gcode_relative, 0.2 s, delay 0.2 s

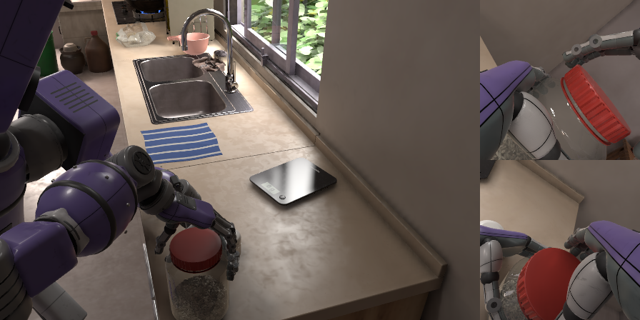R 416 150 166, -1 0 -100, 77 64 -1, 96, tips 15 -22 117, 21 116 118, 4 113 122, -12 113 118. L 410 158 110, 22 -97 -10, -97 -22 0, 96, tips 15 11 122, 21 -116 118, 4 -117 120, -13 -115 117. Camera 782 -361 742, -40 75 -52, 89 47 0

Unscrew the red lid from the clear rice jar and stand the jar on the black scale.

T1 G91 G1 X1.1 Y0.4 Z0.2 A-0.4 B0.2 C-19.3 S95.7
T1 M100 (thumb) -0.2 0.9 1.6
T1 M100 (index) 0.0 -4.7 2.4
T1 M100 (middle) 0.0 -3.2 1.3
T1 M100 (ring) 0.0 -3.7 0.4
